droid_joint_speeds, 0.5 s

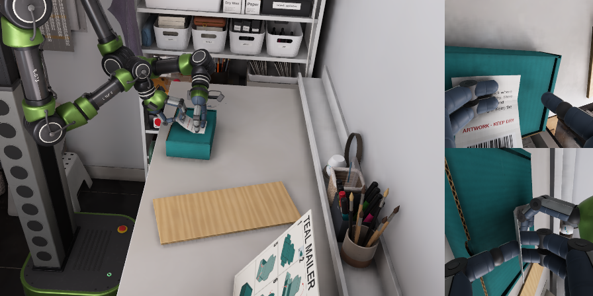R joints -40 -8 121 -12 -100 40, 470 -26 93, 84 -5 -54, 54 -4 84, 0, tips 0 -6 128, 12 6 130, -12 6 130. L joints -17 15 92 59 -86 110, 526 -64 78, 0 -37 -93, -7 -93 37, 51, tips 0 36 134, 12 -32 133, -12 -32 133. Torso joints 731. Base. Camera 608 -1318 923, 0 81 -59, 100 3 5

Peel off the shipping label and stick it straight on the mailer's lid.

[0.02, 0.02, -0.01, 0.02, -0.03, -0.02, 1.00, 0.000, -0.012, 0.004, 0.000, 0.017, 0.008, 0.000, 0.014, 0.009, 0.00, 0.00, -0.03, 0.00, 0.01, -0.02, 0.55, 0.000, 0.000, 0.000, 0.000, -0.005, 0.003, 0.000, -0.006, 0.001, -0.001, 0.000, 0.000, 0.000]
